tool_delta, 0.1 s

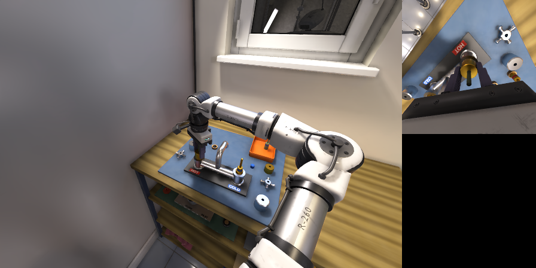R -8 429 474, 0 100 0, -53 0 85, 35. Base. Camera 526, 0 58 82, 100 0 0

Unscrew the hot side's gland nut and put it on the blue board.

R500500500500500447465 B500500500
